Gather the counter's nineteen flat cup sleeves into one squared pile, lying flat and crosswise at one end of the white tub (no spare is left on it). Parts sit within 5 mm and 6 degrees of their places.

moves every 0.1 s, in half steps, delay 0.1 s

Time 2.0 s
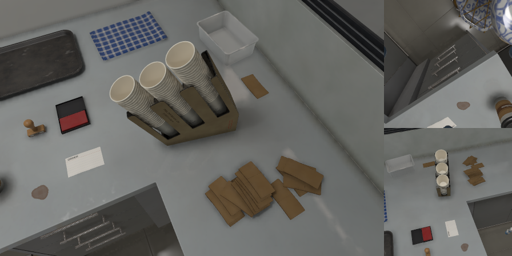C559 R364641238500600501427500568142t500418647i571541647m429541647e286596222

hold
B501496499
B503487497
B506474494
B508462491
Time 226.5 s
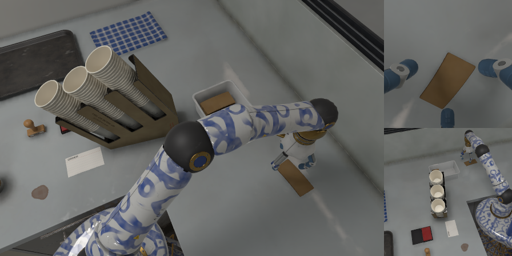C559 R568689330500600500585500552077t500454646i540523646m459523647e494607302

hold
hold
hold
R519518496t500497500i502501500m498502499
R540536491t500496500i503502500
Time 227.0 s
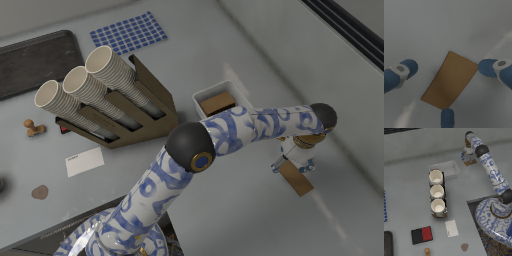C559 R569690329500600500586500552077t500454646i540523646m459523647e496609302

R557554484
R560560485
R541556488
R520544493m499500500
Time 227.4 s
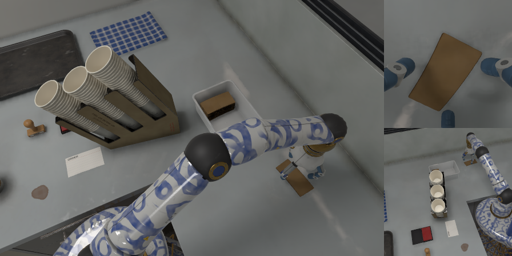C559 R580701327499600500586501552083t500450646i543525646m457525646e506621300

R504522499
hold
R500504500
Ri501501501
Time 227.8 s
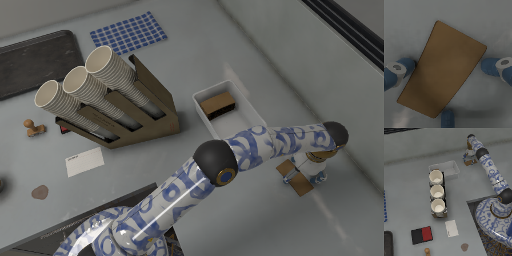C559 R581705326500600501586500552083t500450646i543524646m457524646e506622300

Rt500503501i497499501m503499501
Rt500508501i492496501m508496501
Rt500512500i489494500m511494500
Rt500512500
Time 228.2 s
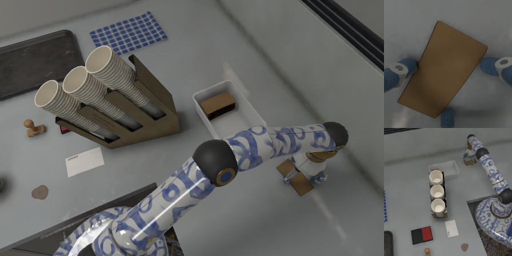C559 R581705326500600501586499552076t500455647i541523647m459523647e506622300

Rt500502499i499500499m502499499
Rt500504499i495496499m506496499
Rt500508497i489493497m511492497
Rt500510498i487492497m513491497
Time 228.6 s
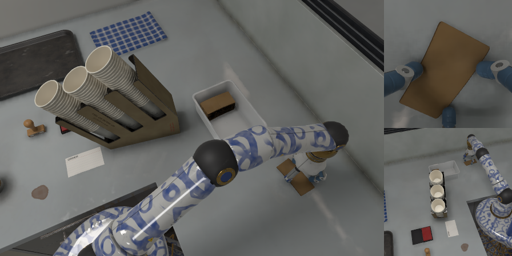C559 R581705326500600500586500552068t500460646i537522646m463523646e507623300

hold
hold
hold
R498482501
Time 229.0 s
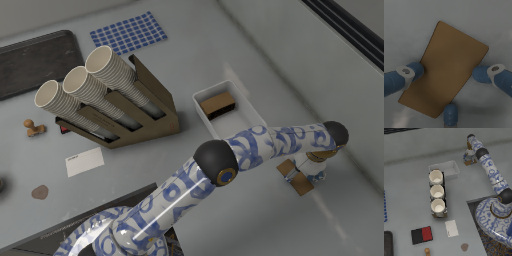C559 R581705326500600500586500552061t500461646i531522645m469522646e507623300

R495458503500498500500e490484502
R482426515500488500500e476466504
R464406533500476500500e466454507
R444400549501466502500
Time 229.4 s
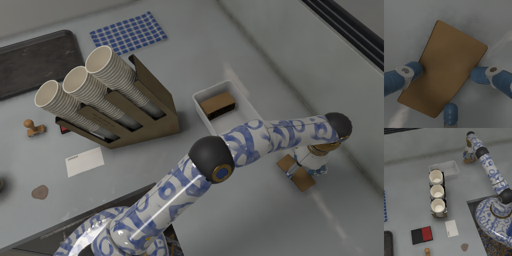C559 R578692330500600500581500559059t500459646i529521645m471521645e502616301

R429406562501458502500
R415432577503448500500
R403460588503440500500
R396484592502436503500
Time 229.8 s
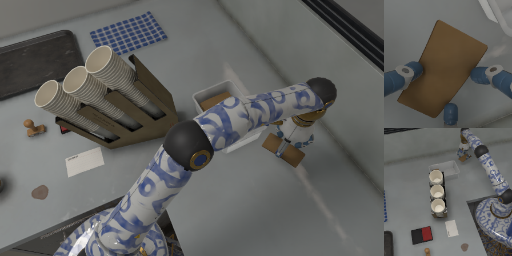C559 R560677345500600502555498584059t500459646i529521645m471521645e490605304

R396496592502436503500
R397500594503436500500
R396502595504436499500
R393500595504434499500
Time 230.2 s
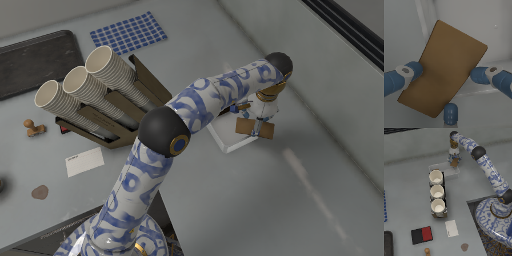C559 R539677365499600504511496599059t500459646i529521645m471521645e480601308

R396502592504436499500
R403502588504440499500
R413502578503446500500e470516531
R434500559503458500500
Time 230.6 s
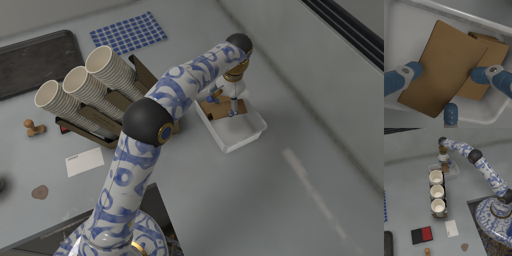C559 R518677383497600505468494594059t500459646i529521645m471521645e473603314

R456500541503472500500
R479500519
hold
hold
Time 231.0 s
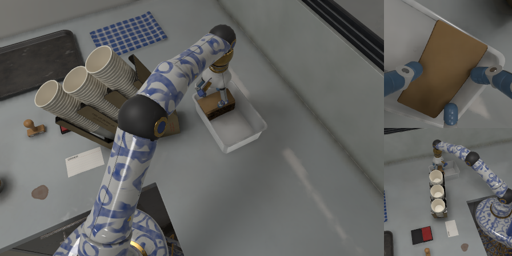C559 R512677388497600506456493590059t500459646i529521645m471521645e471605316

R500498500
R502500503503500500500
R511510519510500503500
R521522537513500505500
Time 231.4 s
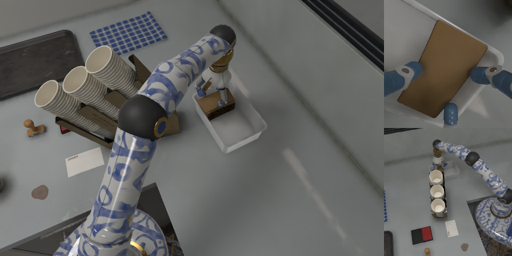C559 R513678390496600509456490589059t500459646i529521645m471521645e472605316

R519542538513500505500
R510556528510500503500
R500548514
R499532508
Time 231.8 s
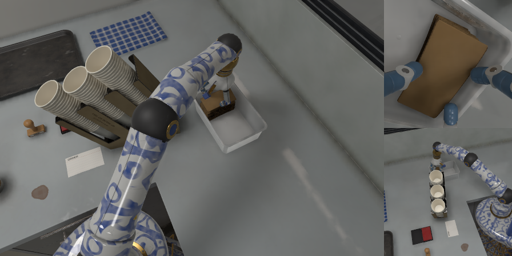C559 R515687396493599515457484589059t500459646i529521645m471521645e476612319

R500516503
hold
hold
hold
Rt500510498i496494499
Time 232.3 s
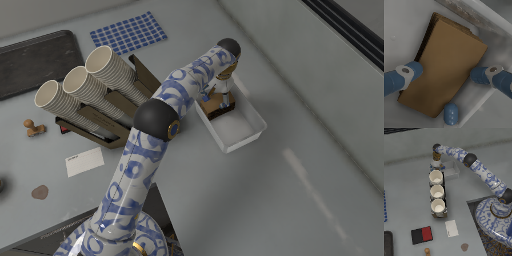C559 R515689396493599515457483589059t500459646i529521645m471521645e476613319

Rt500506499i500496500m501496500
Rt500499500i506500501m494499501
Rt500495500i511502501m490502501
Rt500494500i512503501m489502501
Ri507503501
Rt500498500i503501500m497501500
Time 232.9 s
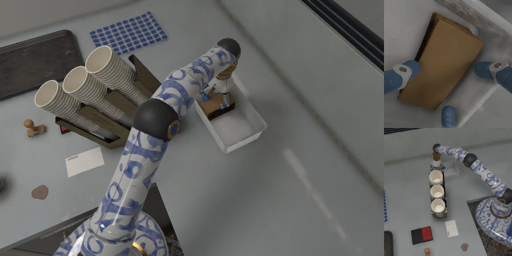C559 R515689396493599515457483589074t500454647i539523646m461522647e476612319

hold
hold
hold
R500480497t500495500i505503500m495503500
R503458493t500491500i508505500m492505500
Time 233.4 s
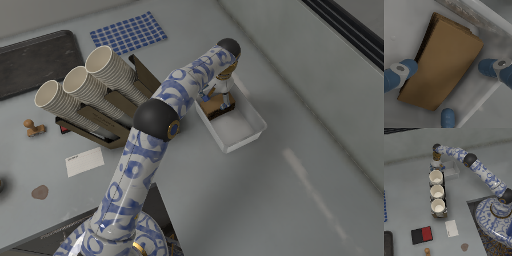C559 R515688396493599515457483589079t500452647i541524646m459523647e476612319

R506430484
R509416467497500500500
R509420433490500497500
R509434401484500494500
